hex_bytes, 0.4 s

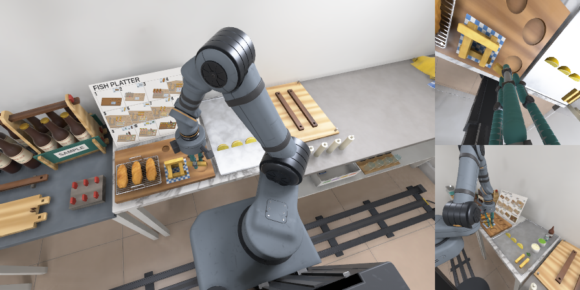R -89 715 385, 1 100 0, 1 0 100, 25. Base. Camera 802, 0 84 55, 100 0 0

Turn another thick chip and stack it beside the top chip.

BD36DF7D27F88104B5D65800800800
